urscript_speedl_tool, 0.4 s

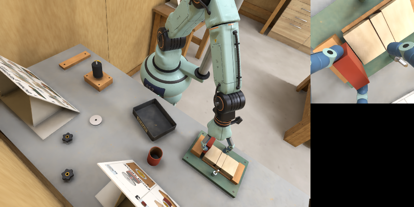R 355 654 333, 18 97 -14, -15 -12 -98, 67, tips 0 -38 147, 41 24 146, -34 19 147. Base. Camera 1609, 12 77 62, 99 -16 0

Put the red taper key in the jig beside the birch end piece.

speedl(in_tool([-0.007, -0.003, 0.043, 0.00, 0.00, 0.00]), a=5)
rq_move(162)
set_thumb([0.000, 0.000, 0.000])
set_index([0.000, 0.000, 0.000])
set_middle([0.000, 0.000, 0.000])
set_base([0.000, 0.000, 0.000])
